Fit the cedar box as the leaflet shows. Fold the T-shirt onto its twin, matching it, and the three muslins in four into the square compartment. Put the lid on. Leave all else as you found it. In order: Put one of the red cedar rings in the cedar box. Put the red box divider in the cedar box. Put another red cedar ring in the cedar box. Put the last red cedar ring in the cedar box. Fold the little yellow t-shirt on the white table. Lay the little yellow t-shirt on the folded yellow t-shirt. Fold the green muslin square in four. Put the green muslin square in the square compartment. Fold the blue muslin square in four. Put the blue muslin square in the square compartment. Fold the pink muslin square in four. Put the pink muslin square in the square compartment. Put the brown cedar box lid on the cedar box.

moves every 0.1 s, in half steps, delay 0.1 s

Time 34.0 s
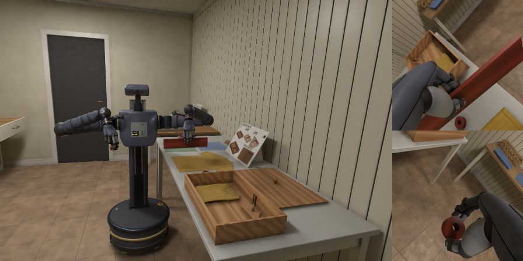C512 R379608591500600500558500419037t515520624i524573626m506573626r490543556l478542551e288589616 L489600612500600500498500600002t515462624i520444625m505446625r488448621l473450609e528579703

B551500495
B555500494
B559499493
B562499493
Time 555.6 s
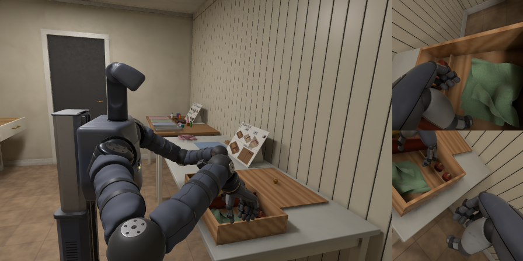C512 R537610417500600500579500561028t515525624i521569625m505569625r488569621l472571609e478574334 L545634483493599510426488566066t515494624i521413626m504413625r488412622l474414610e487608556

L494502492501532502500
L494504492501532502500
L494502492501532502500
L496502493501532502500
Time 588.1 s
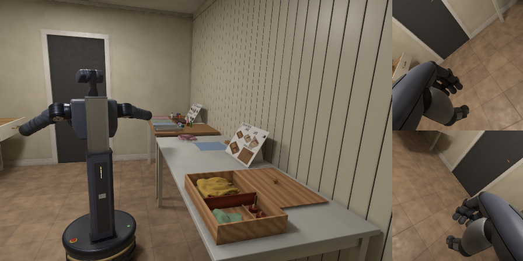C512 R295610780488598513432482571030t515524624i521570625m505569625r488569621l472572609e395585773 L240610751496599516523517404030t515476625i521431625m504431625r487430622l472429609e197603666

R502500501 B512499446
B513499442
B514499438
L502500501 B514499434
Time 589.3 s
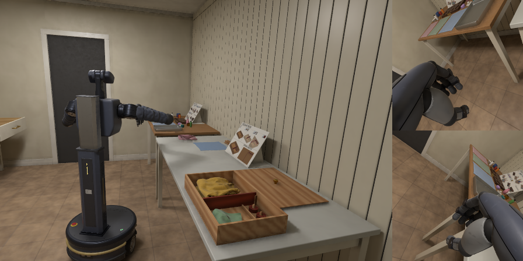C512 R375610793499598518491482598030t515524624i521570625m505569625r488569621l472572609e451585722 L314611805507599515458517411030t515476625i521431625m504431625r487430622l472429609e231602768

B518498418
B518498418
B518498418
B517498419
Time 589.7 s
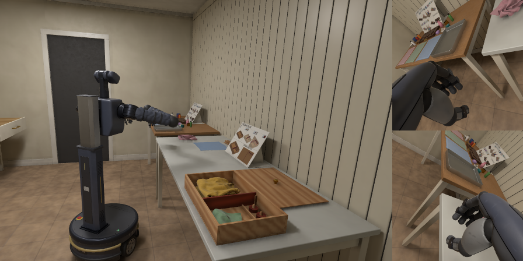C512 R406610784503598517516482597030t515524624i521570625m505569625r488569621l472572609e461585696 L350611811511599513436517425030t515476625i521431625m504431625r487430622l472429609e260602796

B517497421
B516497423
B516497426
B516497429
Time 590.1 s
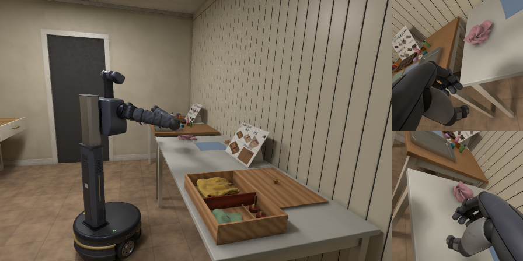C512 R430610770507598516537482591030t515524624i521570625m505569625r488569621l472572609e464585675 L381611808513599510421517440030t515476625i521431625m504431625r487430622l472429609e286602812

B515497432
B514498436
B513498439
B512498443
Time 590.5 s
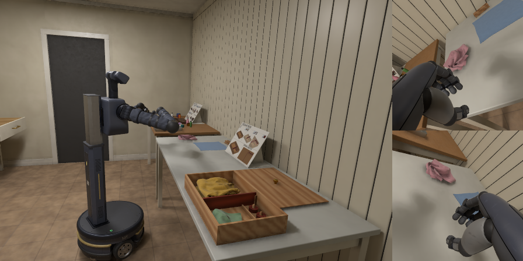C512 R452610748511598514558482579030t515524624i521570625m505569625r488569621l472572609e461585645 L414611797515599506409517462030t515476625i521431625m504431625r487430622l472429609e326602825

B511498447
B511498451
R499500501 B510498456
L499500502 B508498461
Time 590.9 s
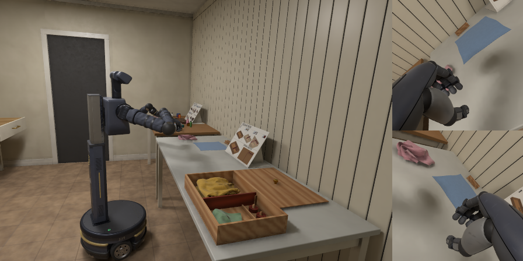C512 R462610733513598512570482569030t515524624i521570625m505569625r488569621l472572609e457585632 L432611787516599504404517476030t515476625i521431625m504431625r487430622l472429609e346602827

B507498466
B506498469
B504498475
B503498480
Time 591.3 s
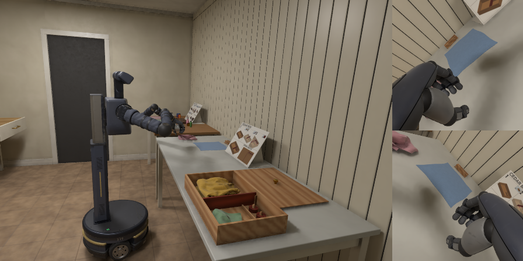C512 R469610720514598511577482561030t515524624i521570625m505569625r488569621l472572609e452585620 L445611777517599502402517487030t515476625i521431625m504431625r487430622l472429609e365602827

B502498484
R498498503 L496500502500498500500 B501498490
hold
hold
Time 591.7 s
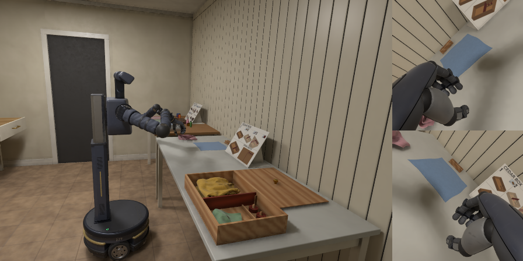C512 R470610716514598510579482558030t515524624i521570625m505569625r488569621l472572609e450585617 L449611774517599502402517490030t515476625i521431625m504431625r487430622l472429609e370602827

L500498500
hold
hold
hold
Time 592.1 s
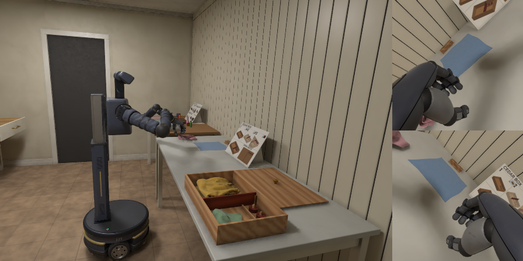C512 R470610716515598510580482558030t515524624i521570625m505569625r488569621l472572609e450585617 L449610774517599502402517490030t515476625i521431625m504431625r487430622l472429609e370602827

L500500500
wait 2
B500500500 E500502
E499508
E498513
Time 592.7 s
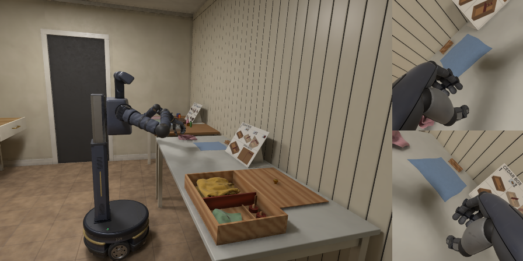C512 R470610715515598510580482558030t515524624i521570625m505569625r488569621l472572609e450585617 L449610774517599502402517490030t515476625i521431625m504431625r487430622l472429609e370602827

E498512
hold
hold
hold
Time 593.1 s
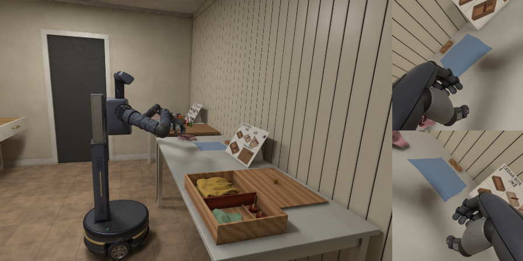C512 R470610715515598510580482558030t515524624i521570625m505569625r488569621l472572609e450585617 L449610774517599502402517490030t515476625i521431625m504431625r487430622l472429609e370602827

hold
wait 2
R512508511499500502500 L514508508499500502500
R527520525498502503500 L531520518500502504500
R542532540496502507500 L549532531500502507500
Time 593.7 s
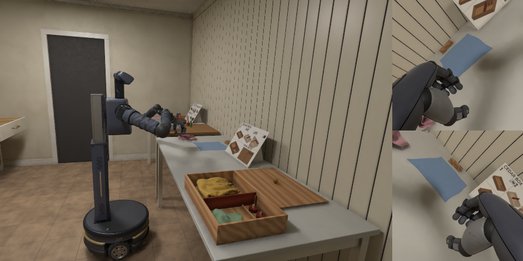C512 R472611717514599510580483558030t515524624i521570625m505569625r488569621l472572609e450585618 L451612775516599501402516490030t515476625i521431625m504431625r487430622l472429609e370603827

R552540550495502509500 L563540538499502509500
R556542555496504507500 L568542541500504509500
R557542553494504506500 L567542540500504507500
R557542553494504506500 L568542539500504507500
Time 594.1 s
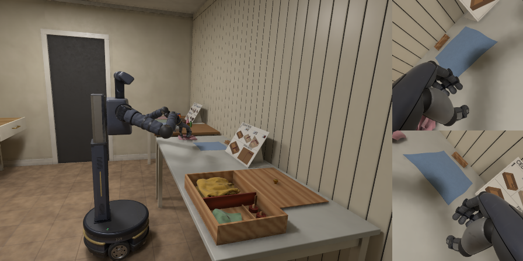C512 R483620728508600506582490556030t515524624i521570625m505569625r488569621l472572609e454589630 L464620783509600501401509493030t515476625i521431625m504431625r487430622l472429609e373603825

R557542553496504507500e512506567 L568542539499504509500
R557542553496504507500e511500569 L567542540499502509500
R557542553496504507500 L568542541500502507500
R556542555496504507500 L568542539500504507500
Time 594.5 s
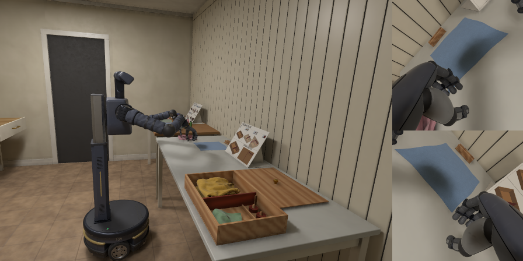C512 R497631741501600501584499554030t515524624i521570625m505569625r488569621l472572609e457591649 L481631793501600500400501496030t515476625i521431625m504431625r487430622l472429609e383603819

R557542553496504507500 L568542539500504507500
R556542551494504506500 L566542538500502507500
R552542546495502504500 L561542535499502506500
R540540535498502503500 L547540527500502504500
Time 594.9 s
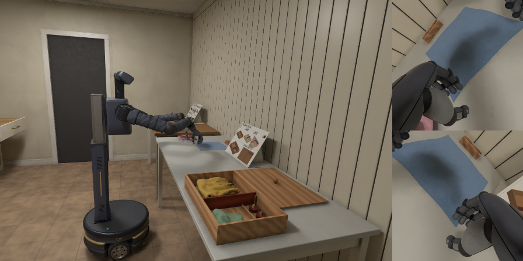C512 R509641752495600497585506552030t515524624i521570625m505569625r488569621l472572609e456591668 L495641801494600500400494498030t515476625i521431625m504431625r487430622l472429609e395600810

R529536521 L532534516
R521530512 L523528508
R516526504 L516524504
R512524502 L512524502500500500500
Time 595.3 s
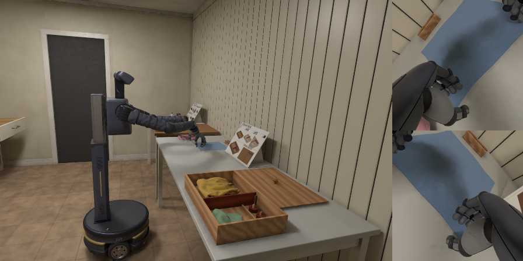C512 R515648755494600496586507551030t515524624i521570625m505569625r488569621l472572609e454592676 L501648804493600500400493499030t515476625i521431625m504431625r487430622l472429609e400598804

R510522503 L511524501
R508516502 L509518501
R506510501 L505512503
R502506501
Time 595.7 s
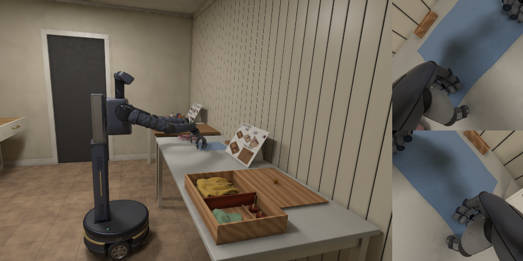C512 R516652756494600497586507551030t515524624i521570625m505569625r488569621l472572609e453593679 L503652804493600500400493499030t515476625i521431625m504431625r487430622l472429609e402598802

hold
Rm499501500 L500502500
hold
L498502499i501499501
R490500497i500500501 L490502497
R478500494 L478502494
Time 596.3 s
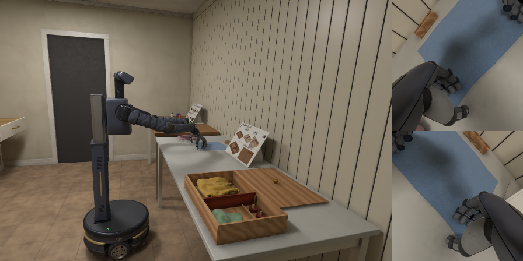C512 R517652756495600497586506551030t515524624i521569625m504569625r488569621l472572609e452593679 L503652804493600500400493499030t515476625i521431625m504431625r487430622l472429609e403598801

R466502492 L464502491
R455502486i500499500e509508457 L454504488e455522539
R451502486499500502500 L450504487
R451502486 L448504486i500501499
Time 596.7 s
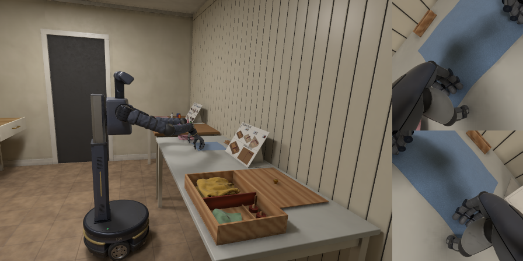C512 R509652754495600497586506551030t515524624i521570626m504570625r488569621l472572609e454595672 L496652802494600500400494499031t515476625i522430626m504431625r487430622l472429609e395602808

R451502486i500499499 L449504485
R451502486 L451502486
R452502487 L450502487i499500500
R452502487 L451502486
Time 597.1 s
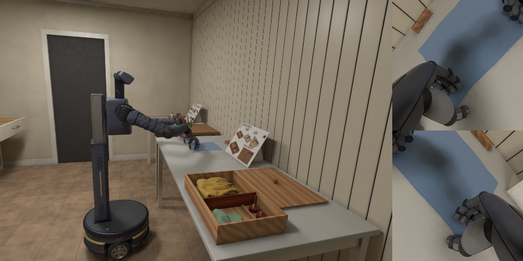C512 R497652750495600497586506551030t515524624i521569625m504570625r488569621l472572609e454599662 L484652799494600500400494499030t515476625i521431625m504431625r487430622l472429609e383607816

R451500486m501500500 L451502486
R452500487 L451502486
R452502487e499506478 L450502487
R452502487e499504481 L450502487
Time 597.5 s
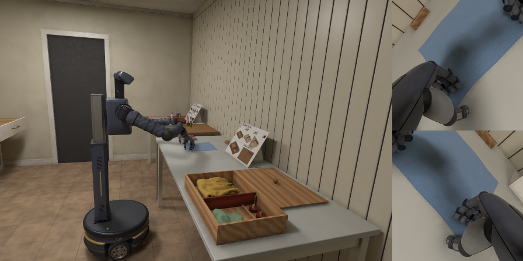C512 R488652748494600497586507551030t515524624i521569625m504570625r488569621l472572609e453601657 L474652796494600500400494499031t515476625i521430625m504431625r487430622l472429609e376609819

R452500487e498506480 L452502487
R451500488e496508484 L452502487i501501500
R452502487m499500500e496508484 L451502486
R452502487 L451502486
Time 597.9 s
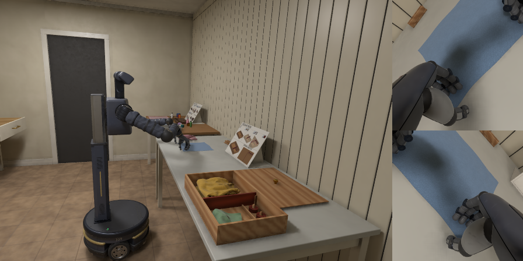C512 R477652745494600497586507551030t515524624i521569625m505569625r488569621l472572609e453602653 L463652793494600500400494499031t515476625i521430625m504431625r487430622l472429609e368610823

R451500486 L452502487e465494517
R451500486i500501501 L452502487
R452502487 L451502486
R452502487 L451502486
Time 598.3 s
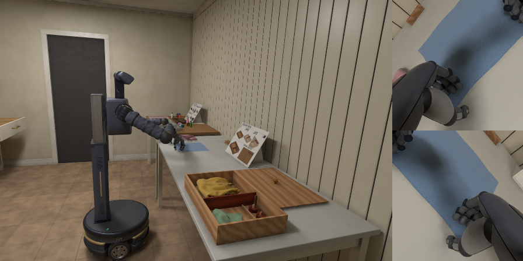C512 R465652741494600497586506551030t515524624i521570626m504569625r488569621l472572609e451605649 L451652790494600500400494498030t515476625i521431625m504431625r487430622l472429609e357610827

R451502486i500499500 L452502487i499501501
R452502487 L452502487
R452502487 L451502488
R454502488i500499499e497506498 L451504488
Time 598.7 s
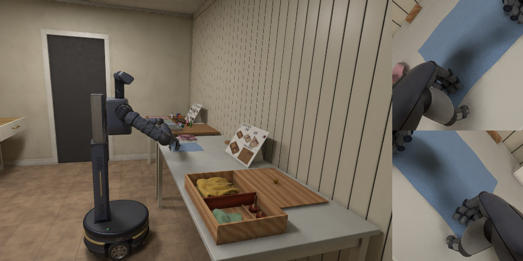C512 R454652738494600497586506551030t515524624i521570626m504569625r488569621l472572609e449608647 L441652787494600500400494499030t515476625i521431626m504431625r487430622l472429609e350609829

R462502490 L462504490
R476502493 L474504492i501500499
R489502499 L489504496
hold
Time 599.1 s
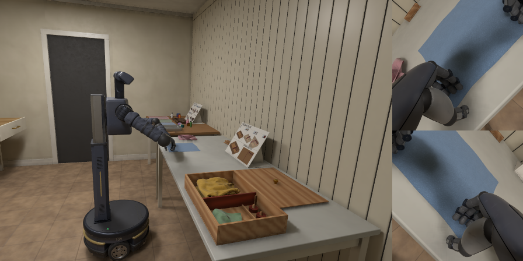C512 R447652736494600496586507551030t515524624i521569625m504569625r488569621l472572609e449609647 L433652785494600500400494499030t515476625i521431626m504431625r487430622l472429609e345608830

R500500500m501500500
hold
Ri500500501 L502500501
R502492501 L502492501
R502482501i500501501 L503482502
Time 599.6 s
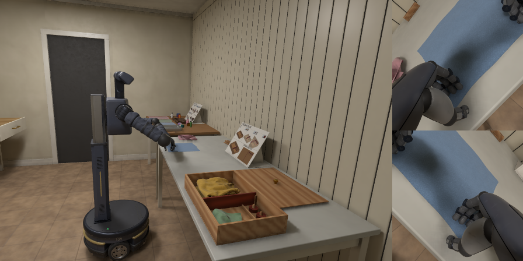C512 R447652736494600496586507551030t515524624i521569625m504569625r488569621l472572609e449608647 L433652785493600500400493499030t515476625i521431625m504431625r487430622l472429609e345608830

R506468501 L508470502
R516460504 L516462504
R541470509i500500499 L539468513
R565484512501498498500 L562482521501502498500
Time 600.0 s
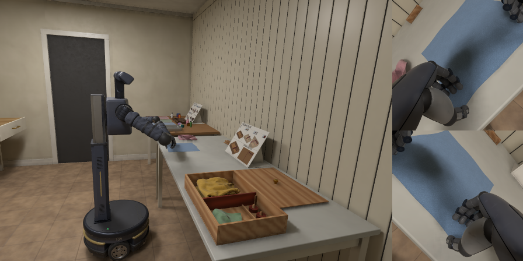C512 R450645737494600496586507551030t515524624i521570626m504569625r488569621l472572609e451605648 L436645786493600500400493499030t515476625i521431625m504431625r487430622l472429609e350606831

R577494514e513476498 L574492524
R582498514501498498500 L577498526499502497500
R582498517502498497500 L579500527500502496500
R582500517502498497500 L577500526
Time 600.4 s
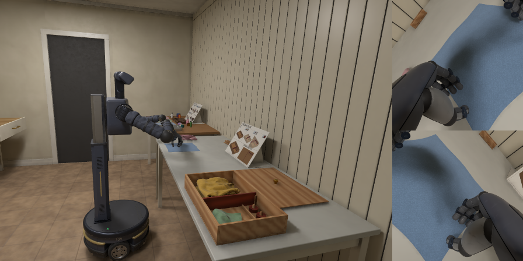C512 R465644740495600497585506552030t515524624i521569625m504569625r488569621l472572609e453601648 L450643790494600500400494500030t515476625i521431625m504431625r487430622l472429609e358607828

R581502516 L577500526499502497500
R581500516501498498500 L578500529500502496500e554490482
R582498517502498497500 L579500527
R582500514502498497500e508482523 L577500526502502497500
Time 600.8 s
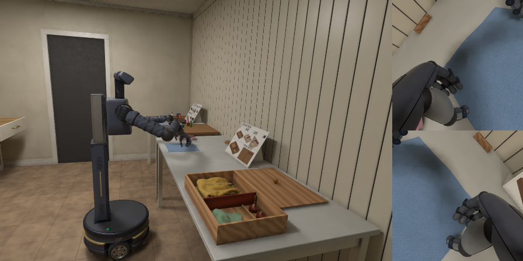C512 R483644744496600497584505553030t515524624i521569625m504569625r488569621l472572609e454599651 L468644796496600500400496502030t515476625i521431625m504431625r487430622l472429609e370607824

R581502516502498497500e507482527 L577500526
R581502516502498497500 L577500526500502496500
R576506516 L571506525
R566510513502498497500 L562512521
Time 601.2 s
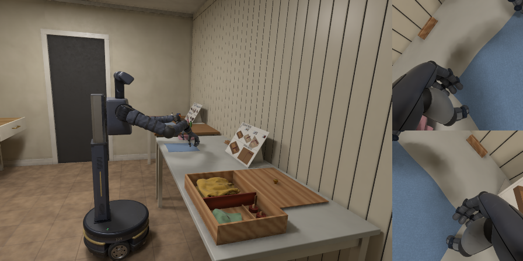C512 R504644748498600498583502555030t515524624i521569625m504569625r488569621l472572609e456595660 L487644803498600500400498503030t515476625i521431625m504431625r487430622l472429609e387603816

R543518509 L540520514501502498500
R520526505 L519526506
R505528503 L507526504
R502524501 L502524501
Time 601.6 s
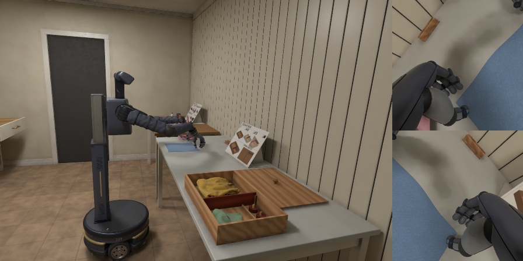C512 R512649750499600499583501556030t515524624i521569625m504569625r488569621l472572609e455596665 L495649806498600500400498504030t515476625i521431625m504431625r487430622l472429609e392603811

R503520499 L502518501
R503514499 L503512499
R500506500 L500508500
hold
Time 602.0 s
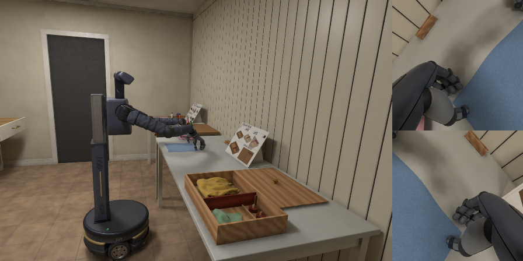C512 R513652750499600499583501556030t515524624i521569625m504569625r488569621l472572609e454597666 L496652806499600500400499504030t515476625i521431625m504431625r487430622l472429609e393603810

hold
L500502500
Rt501504500i500497500m500496500r500496500l500495500 Lt500495500i500503500m500504500r500505500l500504500
R498502499499500502500i500496500r500495500 L497502501499500497500i500504500r500506500l500505500
R497502498t500504500m500495500r500495500l500495500 L495502501t500494500i500504500m500505500r500506500l500505500
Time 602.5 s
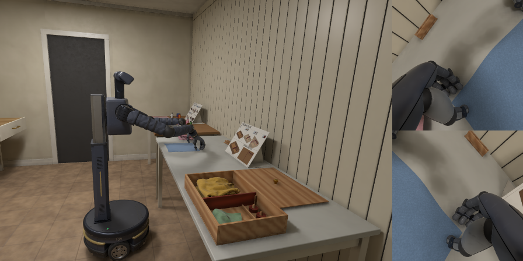C512 R512652749499600499583502556025t515526624i521567625m505566625r488566622l472568609e454597666 L495652806499600500400499504025t515473625i521433625m504434625r487434622l472432609e392604810

R497502498499500502500t500504500i500496500m499495500r500495500l500495500 L495502501t500495500i500504500m500505500r500506500l500505500
R495502497t500504500i500496500r500495500l500495500 L496504500t500495500i500504500m500505500r500506500l500505500
R496502495t500504500i500496500m500495500r500495500l501495500 L495504501t500495500i500504500m500505500r500506500l500505500
R496502495499500502500t500504500i500496500m500495500r500495500l501495500 L493504500t500495500i500505500m500505500r500506500l500505500
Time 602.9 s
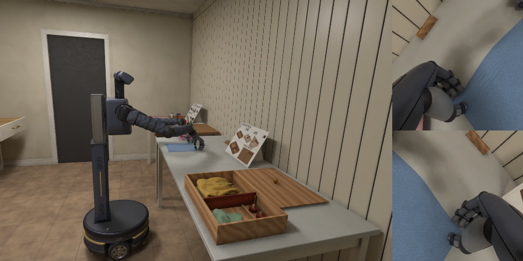C512 R511652749498600498583502556017t515531624i521563625m504562625r488561622l472563609e454597665 L494652806500600500400500504015t515468625i521437625m504439625r487440622l472437609e391604811

R495502497t500503500i500496500m500495500r500495500l500496500 L493504500t500495500i500505500m500505500r500506500l500505500
R497502498499500502500t500503500i500496500m500495500r500495500l500496500 L495504501t500495500i500505500m500505500r500506499l500505500
R498504496t500504500i500495500m500495500r500495500l500496500 L495504501t501495500i499505500m500505500r500506499l500506500
R498504496499500502500i500495500m500495500r500495500l500496500 Lt500494500i499506500m500505500r500506500l500506500
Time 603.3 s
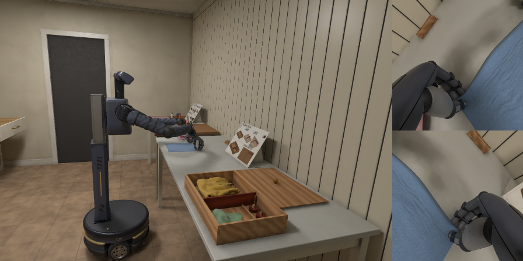C512 R510652748497600498583503556007t515535624i521559625m504555625r488555622l472558609e454597664 L493652806500600500400500504004t515463625i522442626m504445625r487448622l472443609e389605812

Rt500504500i500495500m500495500r500495500l500496500 L497504501t500494500i500507500m500505500l501506500
Rt500504500i500494500m500495500r500495500l500496500 Lt500492499i500507499m500506500l501505500
Rt500504500i500494500m500495500l500495500 Lt500492499i500509498m500506499
Rt500505500i500493499 Lt501482494i499512496m500506497
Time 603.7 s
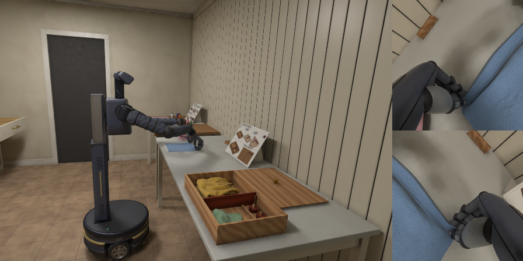C512 R510652748497600498583504556000t516539625i521554626m504550626r488548622l472552609e454597664 L492652806500600500400500504000t516460626i522446627m504449627r487453622l473451610e389605813

R501504498t499506500i500493498 Lt503468486i498519492m501509494
Rt500508497i499493497m501496498 Lt505455476i496526487m502514492
Rt502523491i498485494m501492496 Lt505456477
Rt504535482i497477490m501488494 Li498527487
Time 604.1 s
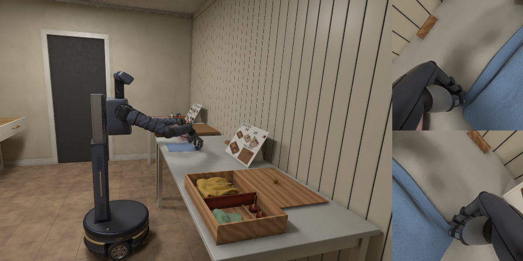C512 R510652748497600498583504556000t516539625i521553626m504549626r488547622l472549609e454597664 L492652806500600500400500504000t516457625i522446627m503454624r487453622l473451609e389605813

Rt505539478i497475488m501487493 Lm502509495
R498498499 L497500501501500498500
R493488496503502495500 L493488500502500497500
R489478496504500489500 L488478500503500495500
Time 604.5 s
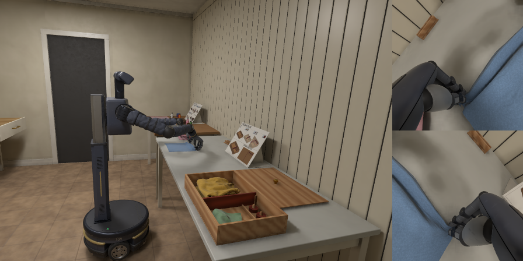C512 R509652748497600498583504556000t517540625i522551626m506548627r488547622l472549609e454597664 L492652806501600500400501504000t517456625i522445627m504455624r487453622l473451609e388605813

R487472495505500487500e505494471 L488472498501500494500
R490476497505500491500 L489478496500500496500
R496488500 L494490499
hold
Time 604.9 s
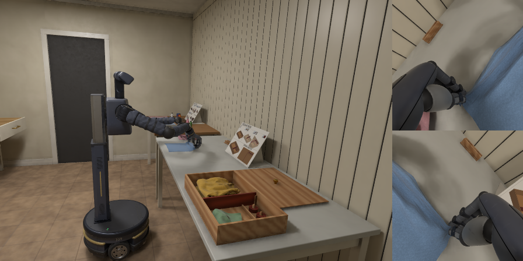C512 R507647747505600501583495556000t517540625i522551626m506548626r488547622l472549609e455597658 L489647805505600501400505504000t517456625i522445627m504455624r487453622l473451609e384606816

R500500500500500500500 L502500501
hold
L500498500501500498500
hold
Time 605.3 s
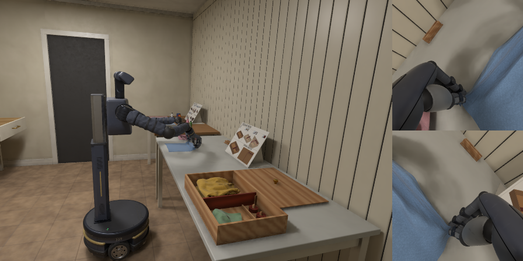C512 R507647747505600501583495556000t517540625i522551626m506548626r488547622l472549609e455597657 L490647805505600501400505504000t517456625i522445627m504455624r487453622l473451609e384606816

hold
R492494498501500498500 L492494498501500498500
R482486495501500494500 L482486495502500497500
R473476491502500492500 L472476493501500494500
